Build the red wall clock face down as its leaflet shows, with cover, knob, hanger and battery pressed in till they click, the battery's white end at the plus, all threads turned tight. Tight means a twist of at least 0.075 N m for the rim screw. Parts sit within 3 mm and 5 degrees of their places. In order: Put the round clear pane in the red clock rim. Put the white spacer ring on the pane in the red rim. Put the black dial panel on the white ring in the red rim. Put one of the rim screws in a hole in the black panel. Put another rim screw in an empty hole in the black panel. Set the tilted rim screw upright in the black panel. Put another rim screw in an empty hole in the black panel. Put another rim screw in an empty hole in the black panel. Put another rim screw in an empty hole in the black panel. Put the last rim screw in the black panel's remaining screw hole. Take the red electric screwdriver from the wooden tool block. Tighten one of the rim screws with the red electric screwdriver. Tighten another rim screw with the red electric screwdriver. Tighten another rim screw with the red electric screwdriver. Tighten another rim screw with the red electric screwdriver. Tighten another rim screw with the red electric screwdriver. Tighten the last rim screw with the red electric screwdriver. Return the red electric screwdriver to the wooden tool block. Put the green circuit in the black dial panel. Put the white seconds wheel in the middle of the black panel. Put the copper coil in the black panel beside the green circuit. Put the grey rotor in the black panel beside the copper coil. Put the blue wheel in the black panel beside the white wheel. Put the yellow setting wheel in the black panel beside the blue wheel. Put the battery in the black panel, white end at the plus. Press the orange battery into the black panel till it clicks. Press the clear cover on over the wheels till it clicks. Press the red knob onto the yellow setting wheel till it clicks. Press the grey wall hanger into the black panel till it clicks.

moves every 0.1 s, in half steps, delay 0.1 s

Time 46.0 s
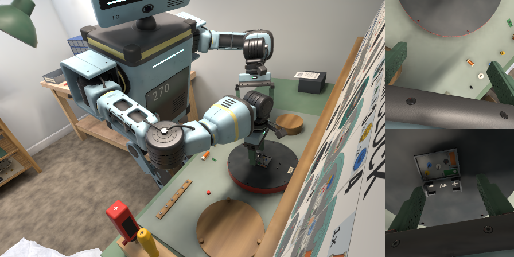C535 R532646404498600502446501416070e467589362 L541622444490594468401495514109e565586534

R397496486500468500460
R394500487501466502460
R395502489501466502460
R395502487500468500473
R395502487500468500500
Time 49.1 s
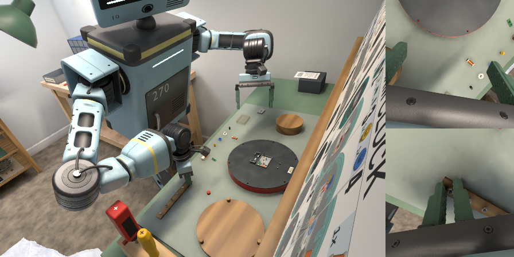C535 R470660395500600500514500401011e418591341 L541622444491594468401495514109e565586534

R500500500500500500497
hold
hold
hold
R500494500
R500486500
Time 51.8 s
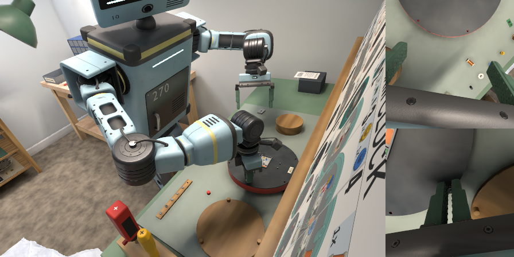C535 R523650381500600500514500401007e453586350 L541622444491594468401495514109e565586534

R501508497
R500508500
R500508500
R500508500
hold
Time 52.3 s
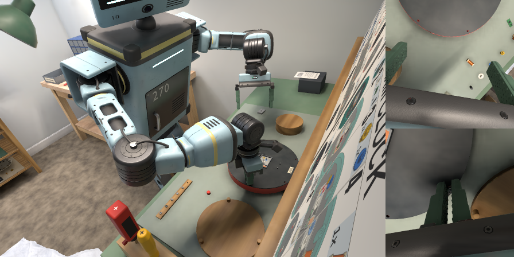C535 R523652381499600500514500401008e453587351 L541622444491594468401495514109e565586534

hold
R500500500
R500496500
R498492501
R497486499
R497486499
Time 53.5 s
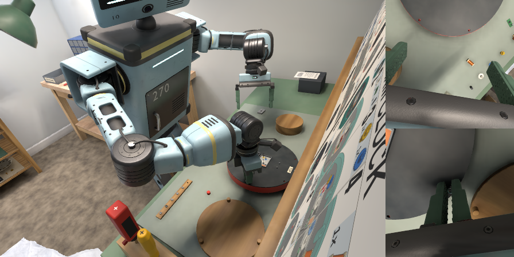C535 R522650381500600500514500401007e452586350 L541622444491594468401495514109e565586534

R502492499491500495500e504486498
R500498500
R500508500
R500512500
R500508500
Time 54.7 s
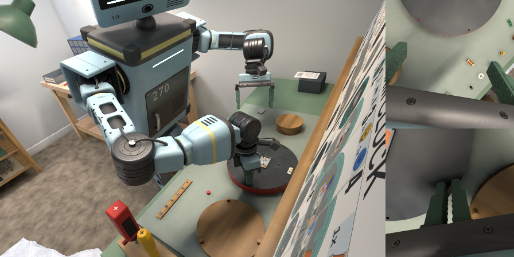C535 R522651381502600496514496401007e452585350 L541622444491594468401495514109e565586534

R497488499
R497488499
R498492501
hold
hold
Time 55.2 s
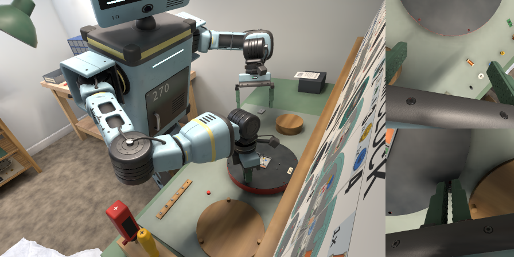C535 R522648381502600496514496401007e452584349 L541622444491594468401495514109e565586534

hold
R498504501
R498510501
R498512501
R500510500
R500510500
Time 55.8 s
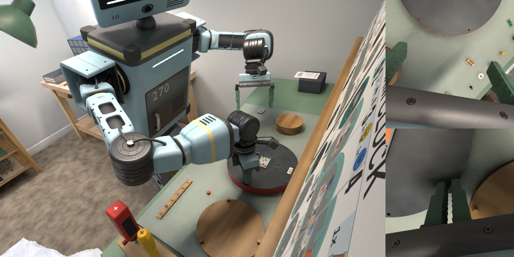C535 R521650381502600496514496401007e452584350 L541622444491594468401495514109e565586534

R500508500
R500506500
hold
hold
R500504500500500500507
hold
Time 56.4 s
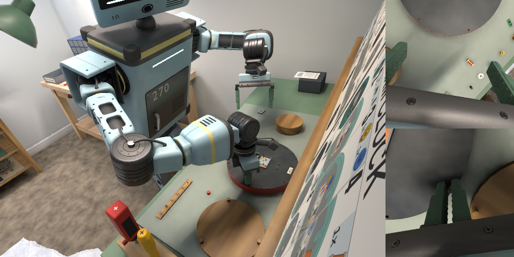C535 R521651381502600496514496401007e452585350 L541622444491594468401495514109e565586534

hold
hold
R500496500
R500490500
R489480501500502500500
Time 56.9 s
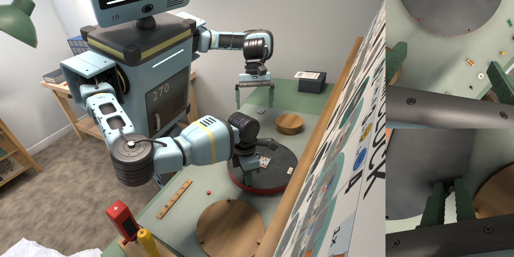C535 R521651381502600496514496401014e452585350 L541622444491594468401495514109e565586534

R473472504500506500500
R448472508500510500500
R421480512503516501500
R402488514503520501505
R394494516503520501500
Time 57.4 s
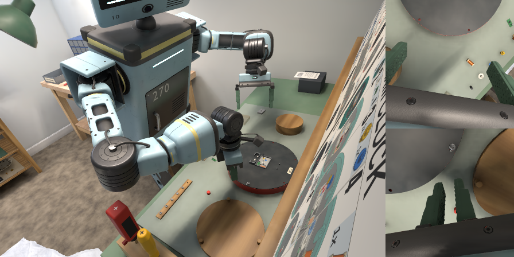C535 R508645383502600497505496400014e444583345 L541622444490594468401495514109e565586534

R391498518504522503500
R389500519504522503500
R393508517504522503500
R396518515503520501500
R410530515503518501500
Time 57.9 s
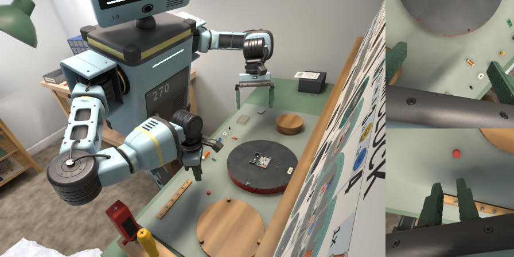C535 R479646387500600498485499401019e422583339 L541622444490594468401495514109e565586534

R430540512503516501500
R457538508503510501500
R479528503501504502500
R492514502
R498506501
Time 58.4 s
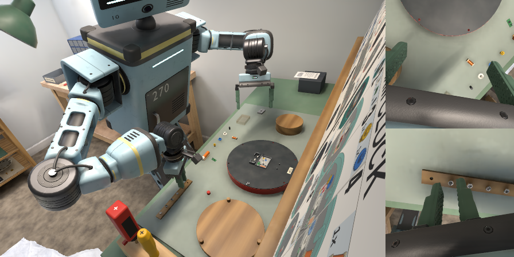C535 R465655389500600500475500403019e408587339 L541622444491594468401495514109e565586534

hold
hold
hold
R502504499
R501510497
R501518497500502500500
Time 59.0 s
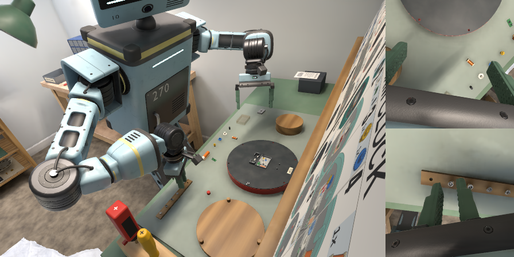C535 R466655389500600500476500403019e408587339 L541622444491594468401495514109e565586534

R501520497
R500518500502500499500
R500514500
R500508500
hold
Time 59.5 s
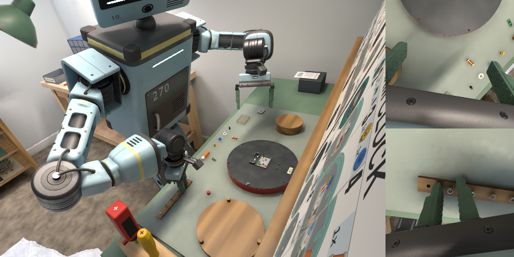C535 R466660389500600500475500403019e408589340 L541622444491594468401495514109e565586534

hold
R500500500500500500496
hold
R500500500500500500496
hold
R500500500500500500497
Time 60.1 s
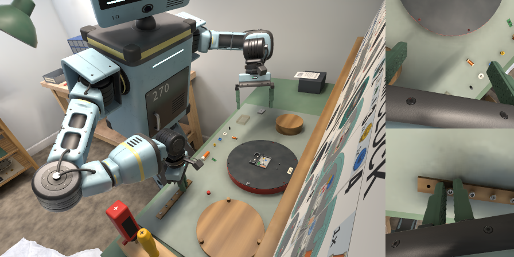C535 R466660389500600500475500403011e408589340 L541622444491594468401495514109e565586534

hold
R500500500500500500497
hold
hold
hold
R500494500
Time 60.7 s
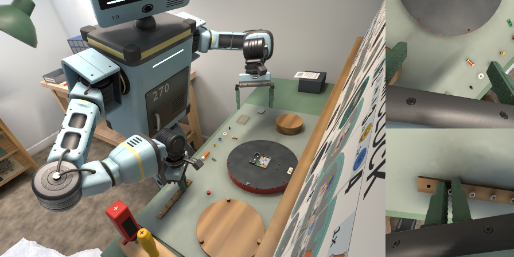C535 R466660389500600500475500403007e408589340 L541622444491594468401495514109e565586534

R502486499
R505470497500504500500e506482495
R513454498498512501500e514476493
R531442496498526501500
R554440492500542500500
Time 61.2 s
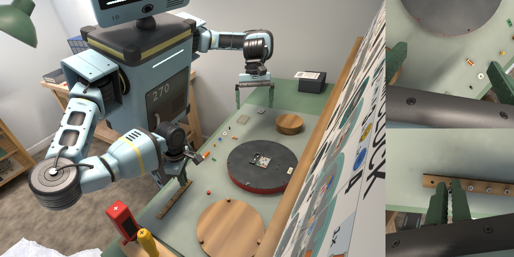C535 R468652388500600500469500405007e409586339 L541622444491594468401495514109e565586534

R576454487500558500500
R592470484500566500500
R602486481500570500500
R607496481498570501500
R609500482498570501500
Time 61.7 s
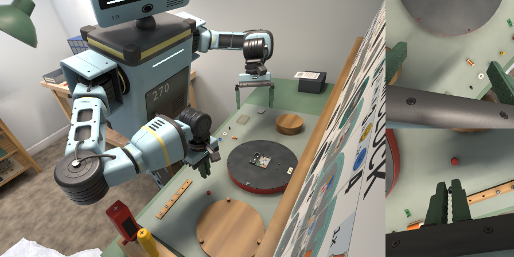C535 R491643385500600500422500437007e425585340 L541622444491594468401495514109e565586534

R609500482497572499500
R608502480499572498500e578502528
R608502480498570496500
R608500480496570497500
R608502480497570499500
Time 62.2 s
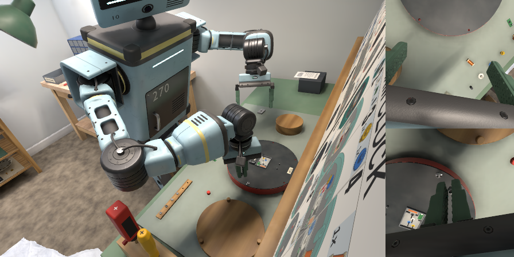C535 R520643380500600500400500499007e447587348 L541622444491594468401495514109e565586534

R607508481499570498500
R602512481498566496500
R584520486496554497500
R561524488496540497500
R534522492497524499500
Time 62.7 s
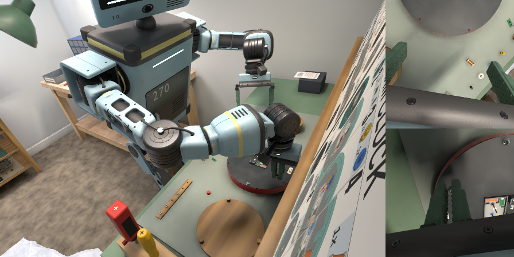C535 R545646376499600501416499554007e468587363 L541622444491594468401495514109e565586534

R513516496
R503510496499502498500
hold
hold
hold
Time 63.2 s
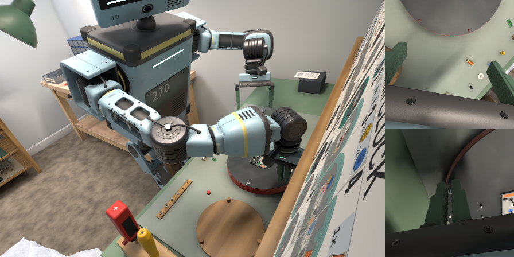C535 R548649375500600500420500561007e472588367 L541622444491594468401495514109e565586534

R501504502
R504508503
R504510505
R502510504
R501508502
R500508500
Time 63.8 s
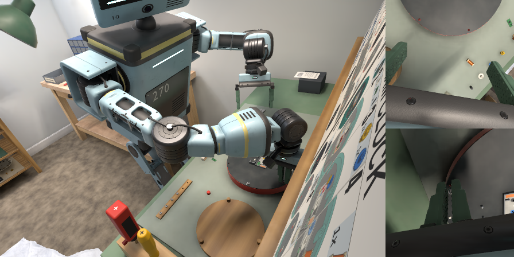C535 R549651376500600500420500560007e472589368 L541622444491594468401495514109e565586534

R500508500
R498508501
hold
hold
R500500500500500500507
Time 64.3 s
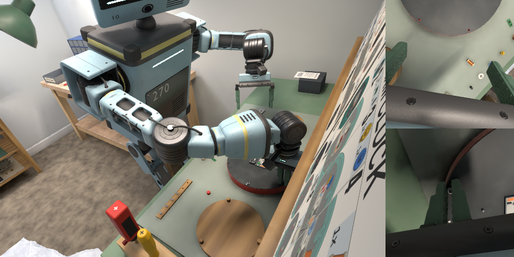C535 R549652376500600500420500560007e472590368 L541622444491594468401495514109e565586534

hold
hold
hold
hold
R500496500
R500490500
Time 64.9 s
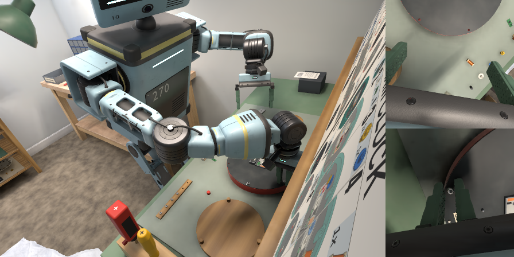C535 R549652376500600500420500560014e472590368 L541622444491594468401495514109e565586534

R500484500
R500480500
R500482500
R500486500
R500492500
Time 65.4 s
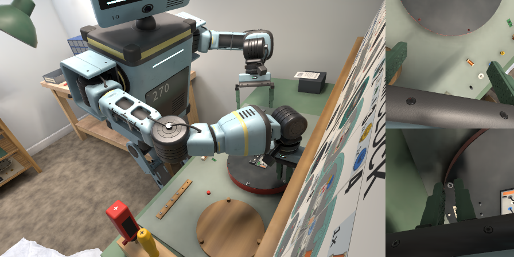C535 R549648376500600500420500560014e472588367 L541622444491594468401495514109e565586534

hold
hold
hold
Re503484496
Re504470494
R501500497e504464494
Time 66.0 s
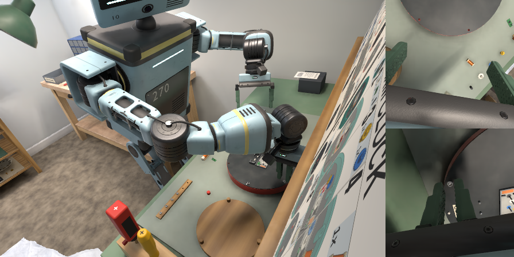C535 R549647376500600500420500560014e472586367 L541622444491594468401495514109e565586534

Re505464496
Re505462497
R500500500e507462501
Re508464503
R499500498e508464503
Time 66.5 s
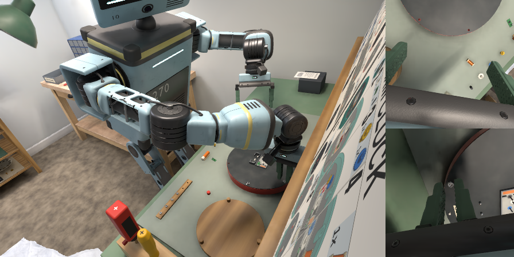C535 R549647376500600500420500560014e474576366 L541622444491594468401495514109e565586534

Re509464505
R500498500e508468507
Re505482506
hold
hold
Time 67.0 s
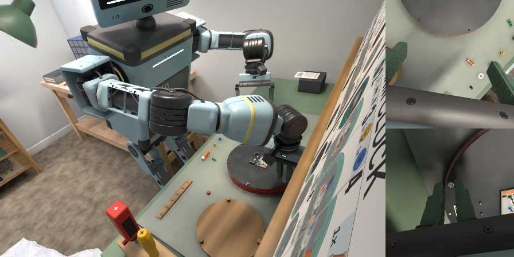C535 R549647376500600500420500560014e476568368 L541622444491594468401495514109e565586534

R499500498
hold
R498500501498502501505
R494500501497510504500
R487498500496520506500
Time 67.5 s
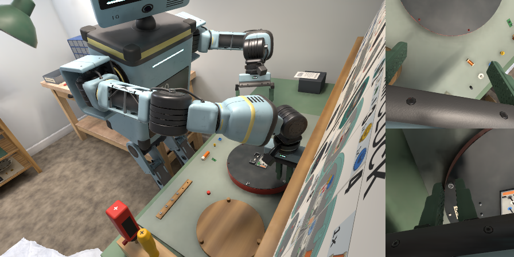C535 R549647376500600499421500561019e476568368 L541622444491594468401495514109e565586534

R475498499492536511500
R464498500489550514500
R459498502488558517500
R457496503490560520500
R455496504493562521500
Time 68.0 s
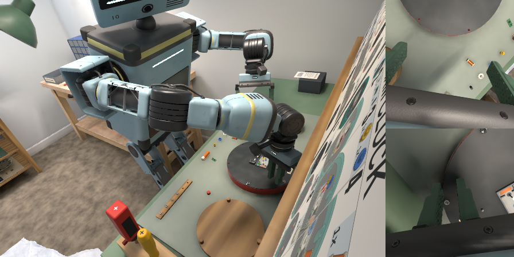C535 R540647376486599494453498588019e477566368 L541622444491594468401495514109e565586534

R456496506495562522500
R454496507497562521500
R455496509500562522500
R458496509504562522500e490504489
R461498510506560522500
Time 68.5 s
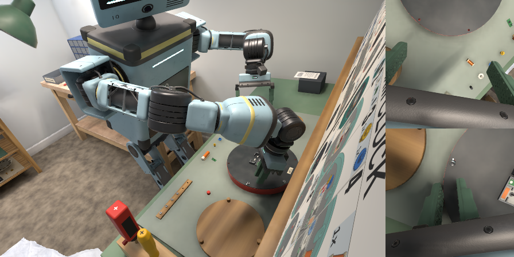C535 R528646378465593507510496599019e476567367 L541622444491594468401495514109e565586534

R466500508506552517500
R475504508504540513500
R485508505504524507500
R493508504502510504500
hold
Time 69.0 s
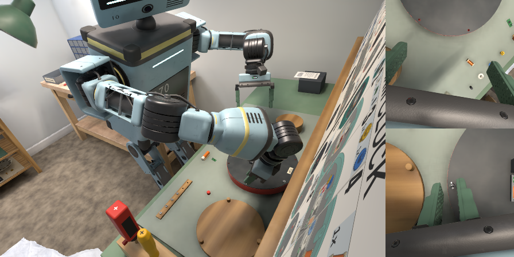C535 R521647380460588525545495589019e472569363 L541622444491594468401495514109e565586534

hold
hold
R500504500500496500500
R501506502498492501500
R501510502496486502500
R501512502495482503500
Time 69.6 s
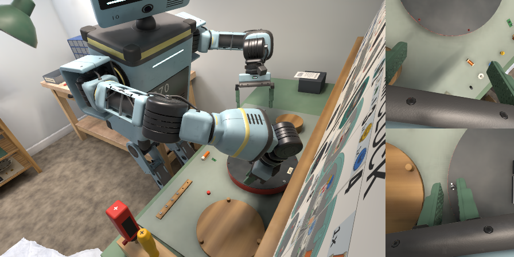C535 R521648380459588524543496590019e473570364 L541622444491594468401495514109e565586534

R499514503496484502500
R497512504496488502500
R496512502
R496510502500496500500
R496508500500498500500
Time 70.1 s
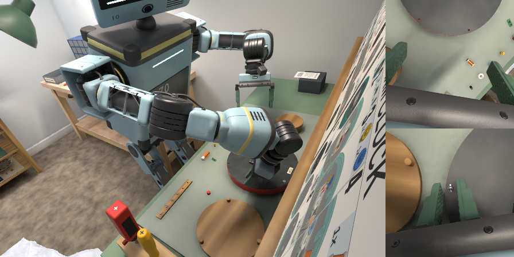C535 R521651381455588516532500595019e476571367 L541622444491594468401495514109e565586534

R498506501
hold
hold
R500500500500500500496
hold
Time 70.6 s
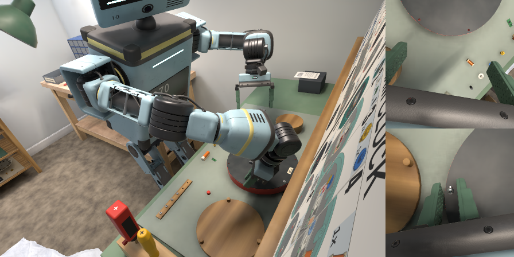C535 R520652381454588515532500595019e476572367 L541622444491594468401495514109e565586534

R500500500500500500496
hold
R500500500500500500497
hold
R500500500500500500497
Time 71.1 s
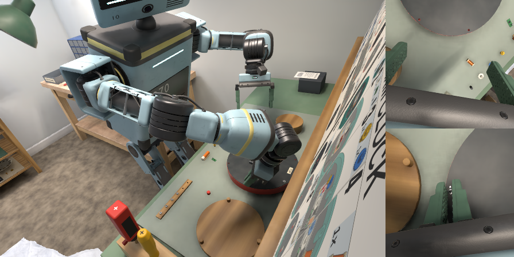C535 R520652381454588515532500595008e476572367 L541622444491594468401495514109e565586534

hold
hold
hold
R500498500
R502494499
R502492499498500496500
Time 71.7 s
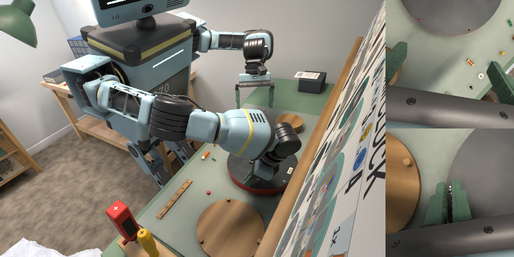C535 R520652381454588515531500595008e476572367 L541622444491594468401495514109e565586534

R502492499498500492500
R501494497495500485500
R500496500493500477500
R498498501489500468500
R496500502489500463500
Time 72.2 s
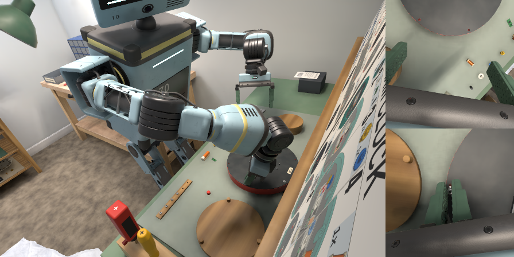C535 R521650381468594511531500595008e472567362 L541622444490594468401495514109e565586534

R495500503488500461500
R496500502488500461500
R496498502489500463500
R496498502490500467500
R496500502493500477500e472494483
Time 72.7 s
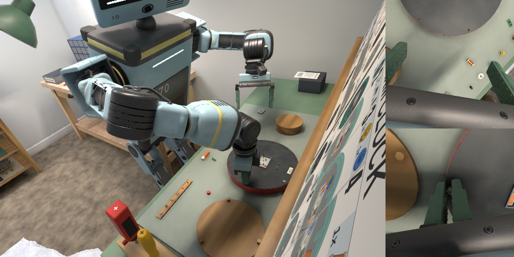C535 R520650381502600499532500595008e460557353 L541622444490594468401495514109e565586534

R499500503495500485500
R500500500498500492500
hold
R500500500
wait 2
R502502499
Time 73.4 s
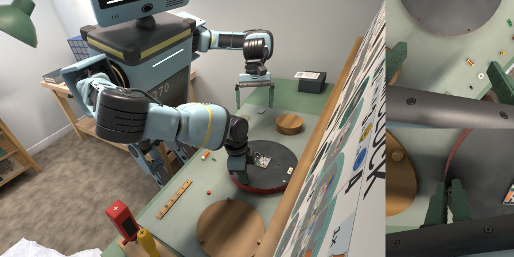C535 R520650381512599496532500595008e456556350 L541622444491594468401495514109e565586534

R502504499
R502508499
R500508500
R500510500
R500508500
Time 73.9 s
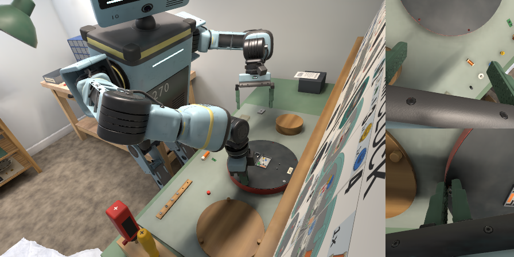C535 R520652381512599496532500595008e456557350 L541622444491594468401495514109e565586534

hold
R500502500
hold
hold
R500498500500500500507
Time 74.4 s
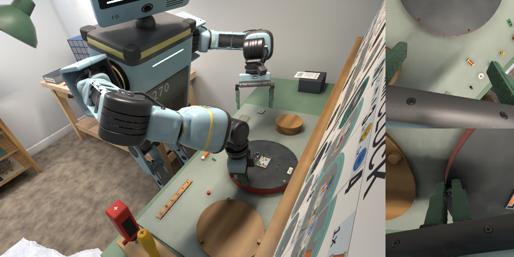C535 R520653381512599496532500595008e456558350 L541622444491594468401495514109e565586534

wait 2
R500500500
hold
R500494500
R498488501
R487478500501504502500
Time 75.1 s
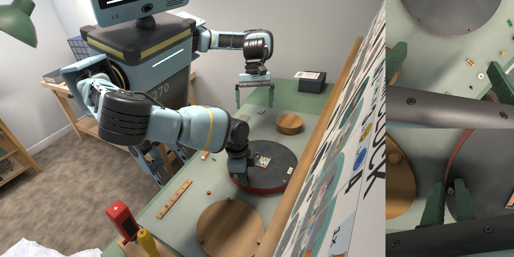C535 R520652381512599496532500595015e456557350 L541622444491594468401495514109e565586534

R471472501502512504500
R445472502504520509500
R424478504506528513500
R409486505509534513500
R398492505510536515504e431502469
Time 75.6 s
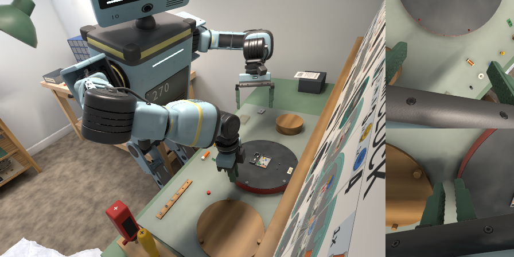C535 R507645382505600498547499588015e446552345 L541622444490594468401495514109e565586534

R394498507512536516500e424514468
R395500509512536516500e413530467
R397502508512538514500
R399504507512538514500
R404516509513536514500e406538486
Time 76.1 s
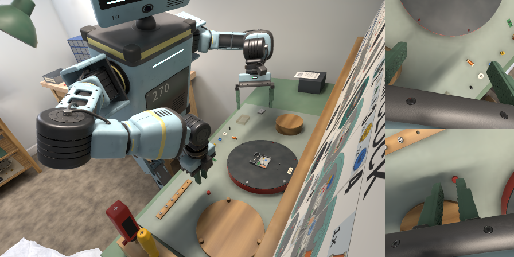C535 R481645383494599508572498569019e427557339 L541622444491594468401495514109e565586534

R413526509512532512500e412546492
R432534507512526510500
R453534505508520507500
R475528503504512505500e471526501
R489518501e485522501
